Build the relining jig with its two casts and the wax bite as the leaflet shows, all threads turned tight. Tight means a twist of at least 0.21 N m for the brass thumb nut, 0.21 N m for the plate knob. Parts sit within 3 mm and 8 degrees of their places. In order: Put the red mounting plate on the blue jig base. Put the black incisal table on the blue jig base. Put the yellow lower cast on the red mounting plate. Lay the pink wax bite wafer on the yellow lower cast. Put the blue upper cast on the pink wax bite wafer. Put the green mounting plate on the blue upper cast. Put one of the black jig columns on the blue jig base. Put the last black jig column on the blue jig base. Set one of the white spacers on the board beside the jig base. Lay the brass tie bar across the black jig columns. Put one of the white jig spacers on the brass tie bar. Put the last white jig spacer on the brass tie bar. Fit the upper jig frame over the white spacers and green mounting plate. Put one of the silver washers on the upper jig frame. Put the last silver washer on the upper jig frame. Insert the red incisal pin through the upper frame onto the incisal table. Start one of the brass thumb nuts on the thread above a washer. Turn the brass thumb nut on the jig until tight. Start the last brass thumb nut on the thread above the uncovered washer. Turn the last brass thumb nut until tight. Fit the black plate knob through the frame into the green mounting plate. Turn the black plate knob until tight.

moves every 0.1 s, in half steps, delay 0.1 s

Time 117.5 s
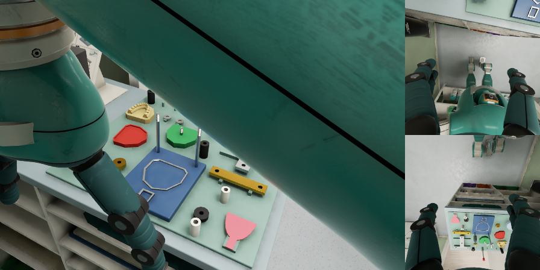C537 R476551283499600499405499532126t500425646i512574647m488574647e533522243 L421563328500600500595500468126t500575645i512426647m488426647e349522320

hold
B504499499
B513497497
B526494493
B538490490
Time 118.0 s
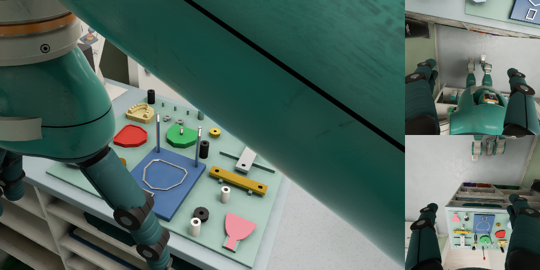C537 R478551284499600500405499533126t500425646i512574647m488574647e534522245 L423562330500600501595500468126t500575645i512426647m488426647e350522322

B549487487
B556485485
B560485484
B561485484
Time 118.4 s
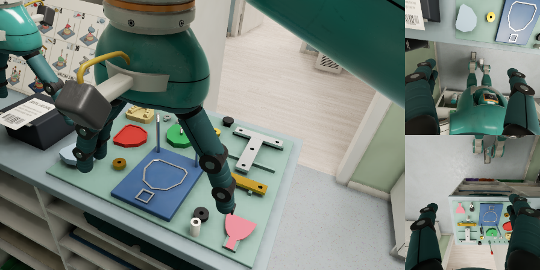C537 R493551301499600500407499536126t500425646i512574647m488574647e546522257 L440563349500600500593500464126t500575645i512426647m488426647e365522341

B559485485
B554486486
B546488488
B536490490
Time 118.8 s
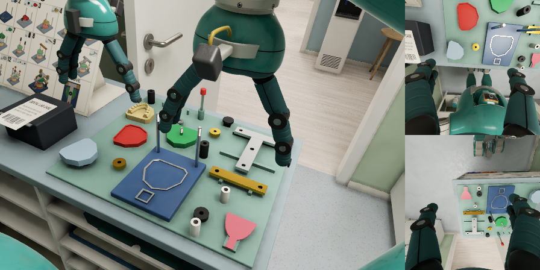C537 R511551319499600499409499540126t500425646i512574647m488574647e562522273 L460563369500600500592500460126t500575645i512426647m488426647e386522365

B523494494
B510497497
hold
hold
